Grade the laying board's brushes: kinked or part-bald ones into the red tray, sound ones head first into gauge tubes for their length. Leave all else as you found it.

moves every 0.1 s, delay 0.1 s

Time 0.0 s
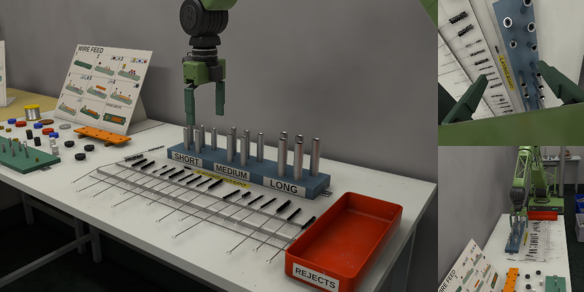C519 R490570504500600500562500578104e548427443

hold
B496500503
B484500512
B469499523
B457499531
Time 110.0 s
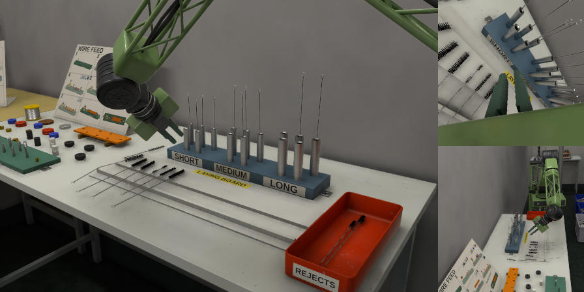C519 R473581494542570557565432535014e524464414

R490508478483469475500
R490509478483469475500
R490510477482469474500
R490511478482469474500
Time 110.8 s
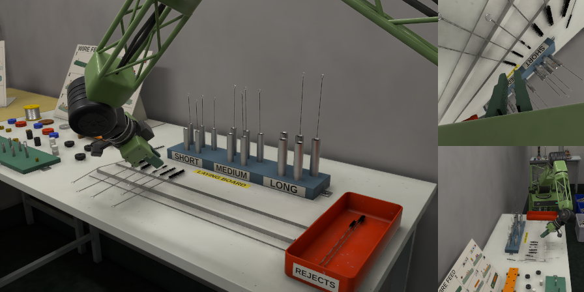C519 R464590475541571558454462580014e516467403

R493513484486475479500
R496510490490482486500
R498507495494490492500
R500503499497496496500
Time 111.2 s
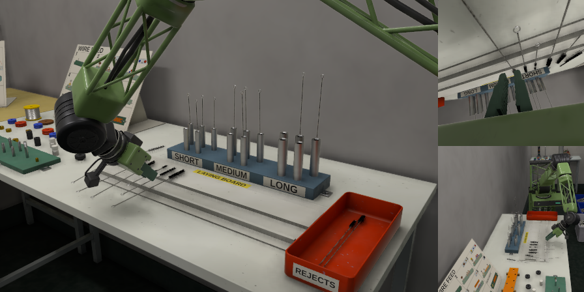C519 R460595468541570558421496561014e512471399

hold
hold
R499505500
R499512500
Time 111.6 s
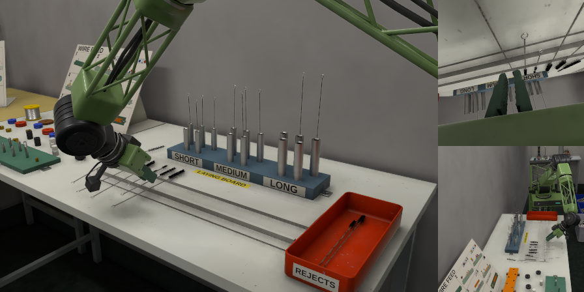C519 R460596468541571558418500558014e511471399

R499517501500501500500
R500516501
R500511500
R500505499500500500486
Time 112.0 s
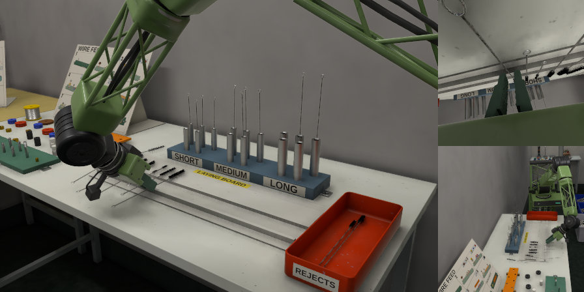C519 R460602468542571557419500559014e509476400

hold
hold
hold
hold
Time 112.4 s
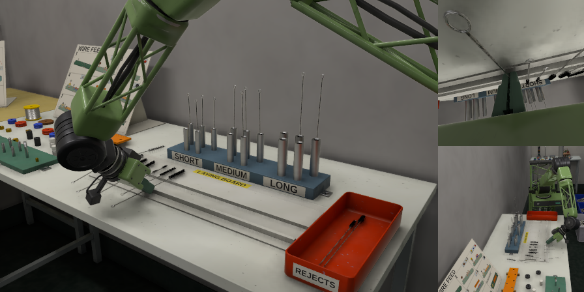C519 R460603468542571557419500559001e509476400

hold
R500499500
R501494500
R502487501501501502500
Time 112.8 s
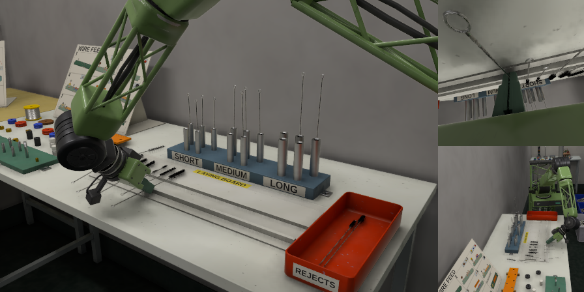C519 R460603468542571557419500559000e509476400

R507475501503506505500
R514466502506512510500
R522460503511520516500
R529458504515526521500
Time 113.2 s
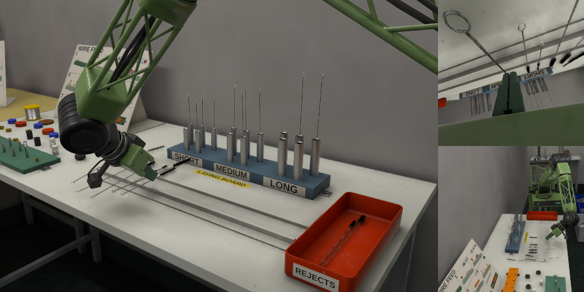C519 R463593468541571557425490566000e514468400

R531461504516528522500
R532465505516529523500
R532469506516529523500
R534470506517530523500
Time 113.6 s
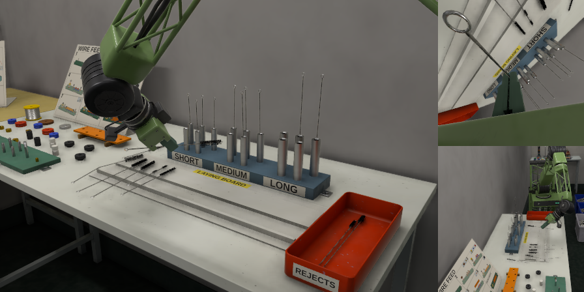C519 R476576470541571557466454582000e527452398

R535470506517530524500
R536472508517530524500
R537472508517530524500
R537475508517530523500
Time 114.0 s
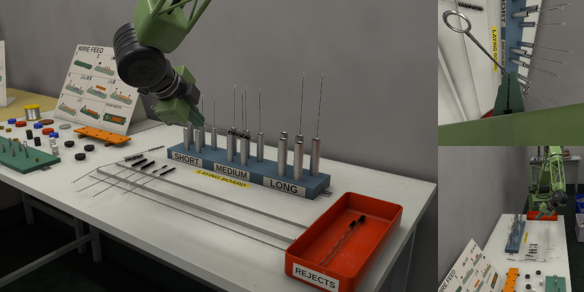C519 R492563472542571557522431569000e540439398

R539475509517530524500
R538476510517529524500
R539477511517529524500
R539479512517530524500
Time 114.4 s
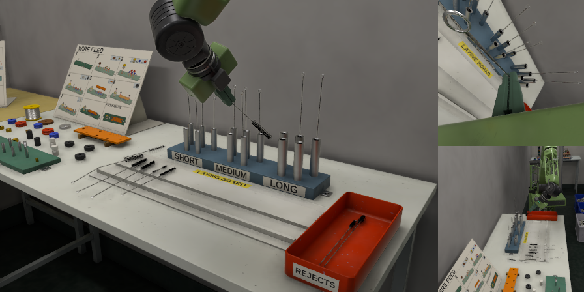C519 R509552476542570557570435529000e554428398

R540481515517530524500
R540483517517530524500
R539487519516529523500
R536492521516528523500
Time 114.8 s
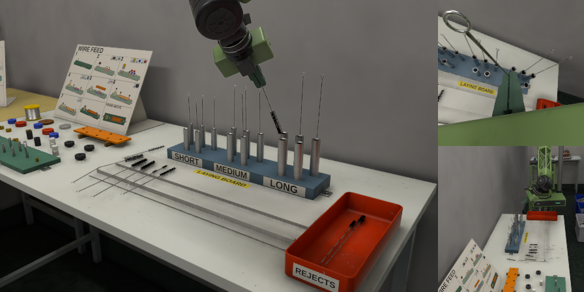C519 R526544482542570557590464477000e568420398

R529497520514524519500
R519500516509516513500
R509502510505509507500
R503501504
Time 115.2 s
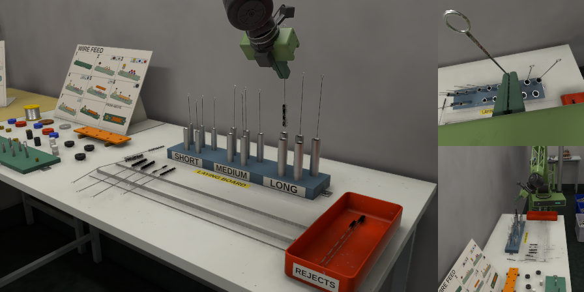C519 R539542490542571556582497443000e576417401

hold
hold
R500503500
R500507500
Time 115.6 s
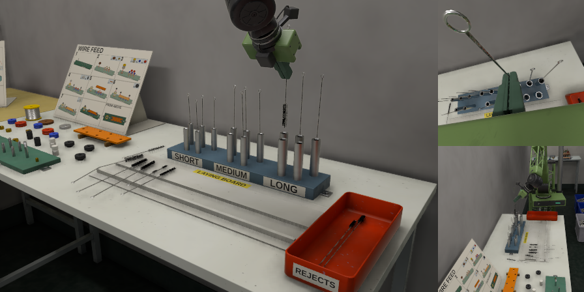C519 R540542491543571556580500440000e577417402

R500512500
R500517500500500501500
R500527500
R500535500
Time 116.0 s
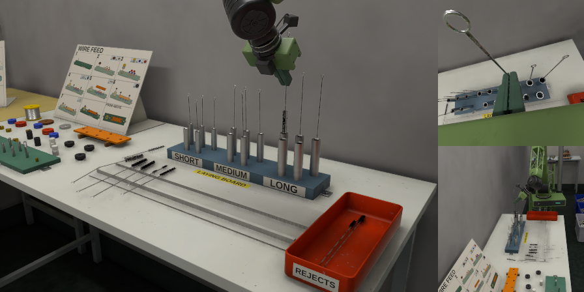C519 R540547491542571556580500440000e574419404

R500539500
R500537500
R500528500500500500500
R500518500500500500510
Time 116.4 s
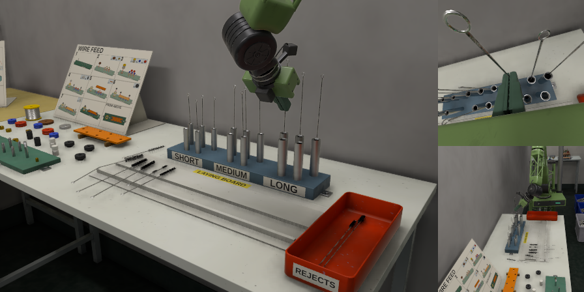C519 R540563491542571556580500440000e567426411

R500508499500500500508
R500503500
hold
hold
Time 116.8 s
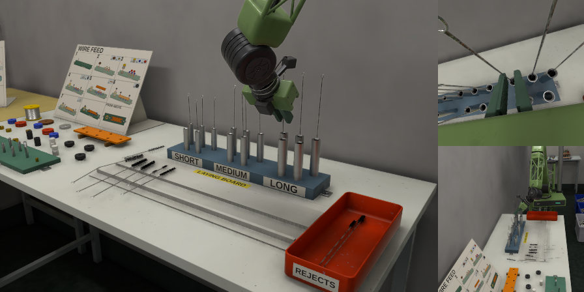C519 R540568491543571557580500440014e564428413

hold
R497499496
R492497492499499499500
R483496486497494495500
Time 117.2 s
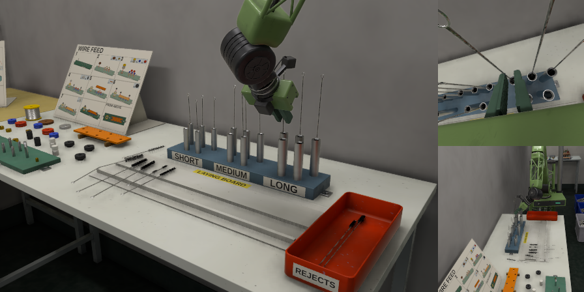C519 R539568490543571556580500440014e564428412

R475498483494488490500
R468501482489481484500
R464504485485475480500
R464506488484473478500
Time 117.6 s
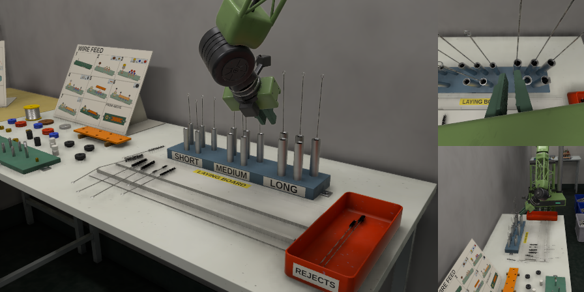C519 R527567483543570557589477461014e558430408

R466507491485472477500
R466509494485472477500
R467510495485473478500
R467511496484473478500
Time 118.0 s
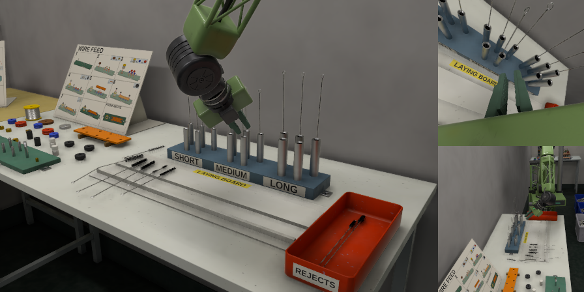C519 R512571480543570558582443508014e548436405

R467511497484472477500
R467512498484472477500
R467513498485472478500
R467513498485472478500
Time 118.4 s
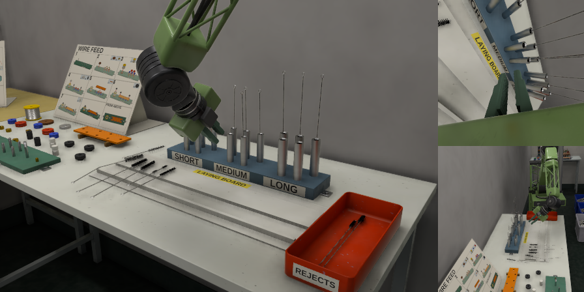C519 R497576479542570558547429552014e538444405

R468514499485472478500
R468514500485473478500
R468514500485473478500
R469514501485473478500
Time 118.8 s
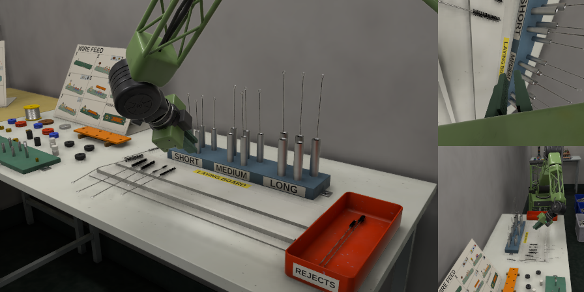C519 R483582479541570558496437578014e529453405

R470514501485473478500
R470516501485474479500
R470517501485474479500
R471517502485473478500
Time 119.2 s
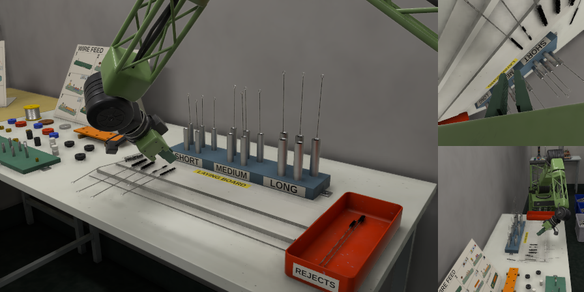C519 R470588479541571558448466578014e520463406

R473518502486474479500
R481514502489480485500
R489510501493488491500
R496504500497494496500
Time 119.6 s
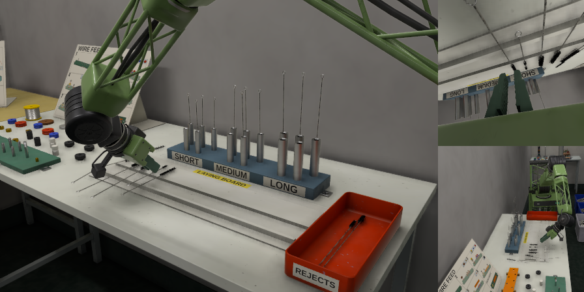C519 R460595480540571558420497560014e513473406

hold
hold
hold
R500507501
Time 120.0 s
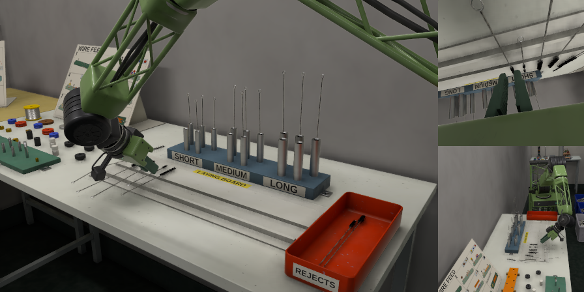C519 R459596480540571558418500557014e513474407

R500513501
R500517500
R500515500
R500510500
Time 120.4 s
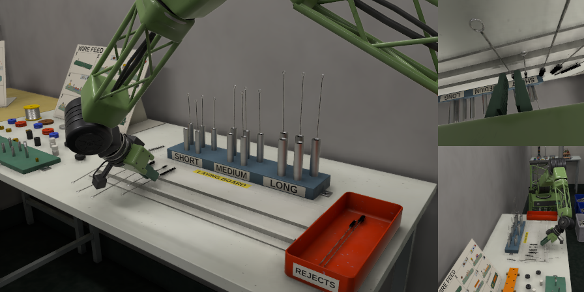C519 R459601480540571558418500557014e511477407

R500505500500501500486
R500501500
hold
hold
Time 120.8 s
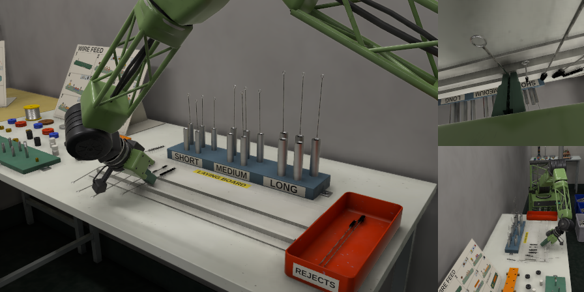C519 R459603480540571558418500558001e510479408

hold
hold
hold
R500496500
R501491500501501501500
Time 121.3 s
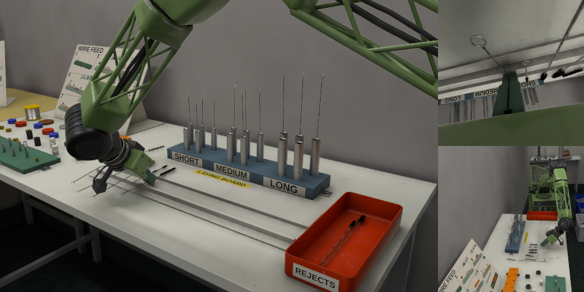C519 R459603480540571557418500558000e510479408

R505483501504506505500
R509477503507512510500
R514471505511520516500
R518470506514526521500
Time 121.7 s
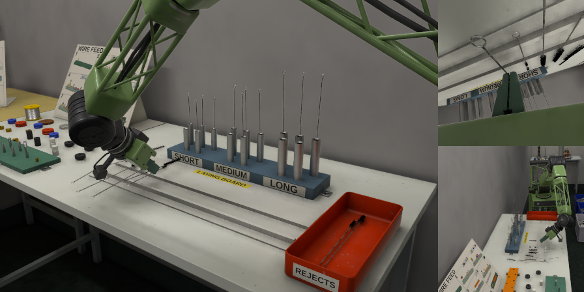C519 R462595481540571558427486567000e513474407

R519472507516529523500
R519474506517530524500
R519476506517530524500
R520476507517529524500
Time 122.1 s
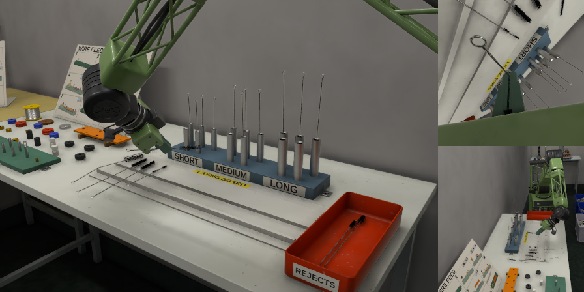C519 R470583484541570558473449581000e521463407

R521477508517530524500
R521478508516530524500
R522479508516530524500
R522479508517530524500
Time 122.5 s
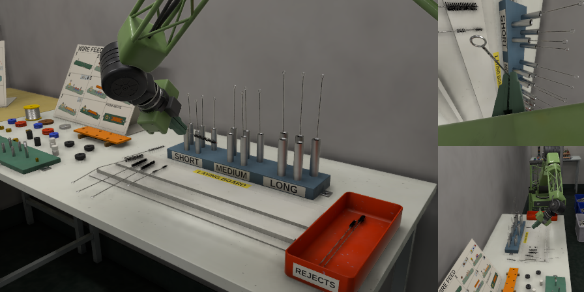C519 R480573487542570558529429564000e529454408

R522479509517530524500
R523480510517530524500
R523481510517529524500
R523482511517529524500
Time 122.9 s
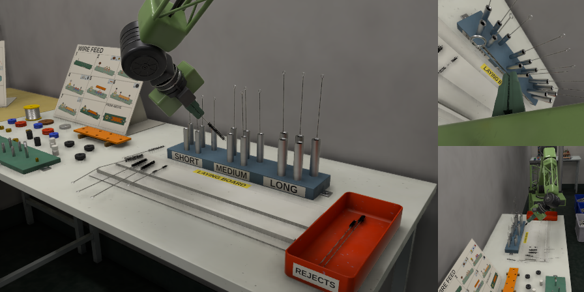C519 R490564491542570557575437521000e538446409

R524482512517530524500
R524484512517530524500
R523486514517529524500
R523490515516528523500
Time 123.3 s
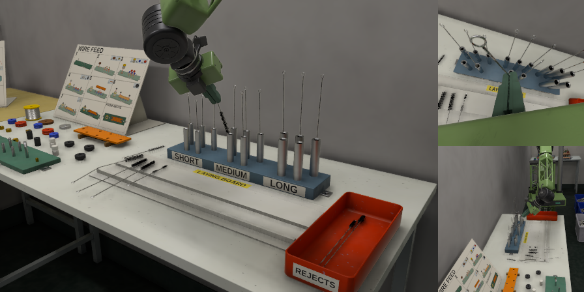C519 R500557496543570557590469470000e546439410

R518494514513523519500
R512498510509515513500
R506501506505508507500
hold
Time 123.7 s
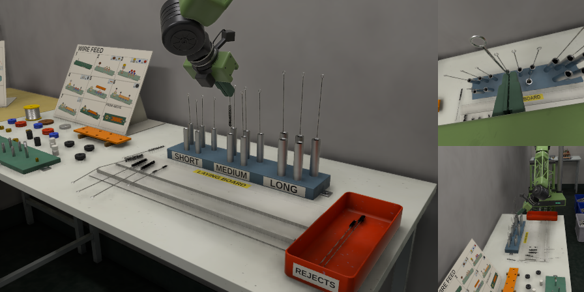C519 R507555501542571557581499441000e552436412

hold
R500500500500500500500
hold
R500501500
R499504500
R499509500
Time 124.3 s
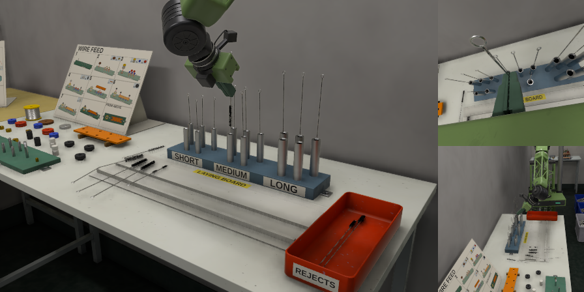C519 R508555501542571557580500440000e552436413

R500515500
R500520500
R500526500
R500530500
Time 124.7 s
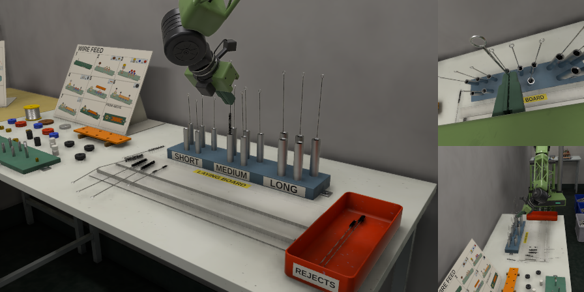C519 R508561501542571557580500440000e550439414

R500531500
R500526500
R500520500
R500512500500500500510
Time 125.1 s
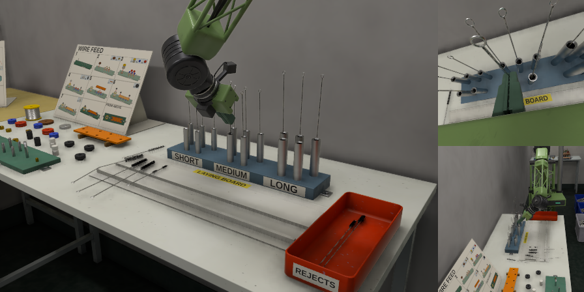C519 R508574501542571557580500440000e545445418

R500505500500500500508
hold
hold
hold
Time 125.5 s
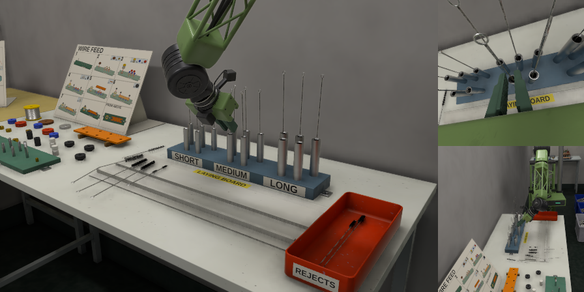C519 R507577501542571557580500440014e544447419

hold
R498499497
R495498494499499499500
R489498490496494495500
R484499488493488490500
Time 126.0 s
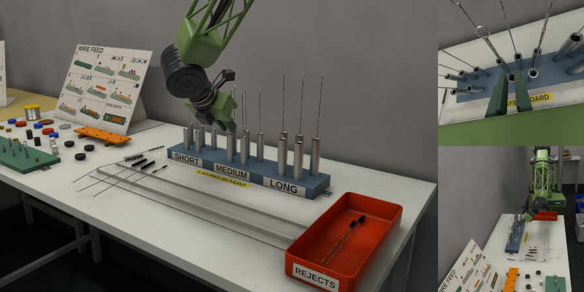C519 R506576500542571557581499441014e543447418

R479501487489481485500
R476503488486475480500
R476504490485472477500
R476505491484472477500
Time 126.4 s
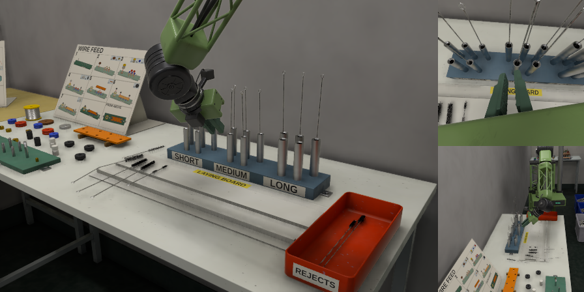C519 R498577495542571557590473467014e538449415

R477505492484472477500
R477507493484471477500
R477508493484471477500
R478507495484472477500
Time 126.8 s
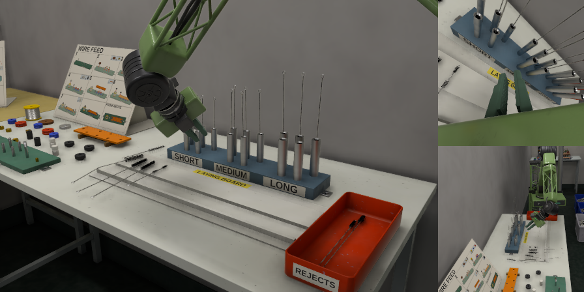C519 R487579491542570557579440516014e532454412

R478508494484472477500
R477509495484472478500
R478508495485472478500
R478509496485473478500
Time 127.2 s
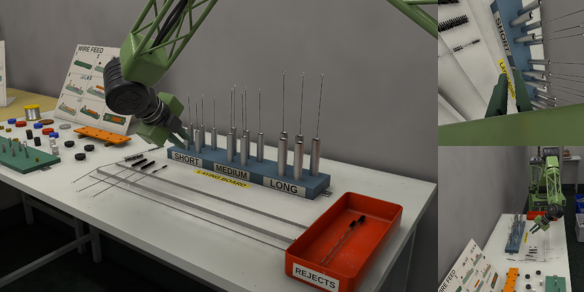C519 R477583489541571557539429559014e526460411

R478510496485473478500
R479510496484472478500
R479510496484472478500
R479510497485472478500
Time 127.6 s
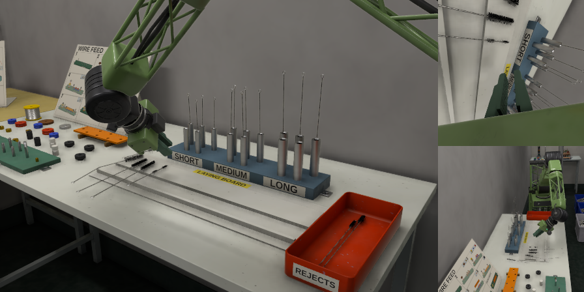C519 R468587488541571557488442581014e520467410

R479511497485472477500
R479512497485473477500
R480513497485473478500
R484512497487476482500
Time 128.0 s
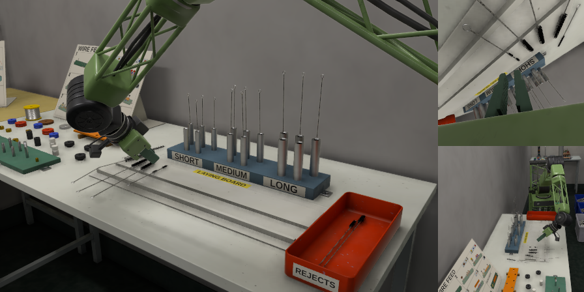C519 R459591486541571557439474575014e514475410

R491509498491483487500
R496506500495491493500
R499503501498496497500
R500500500
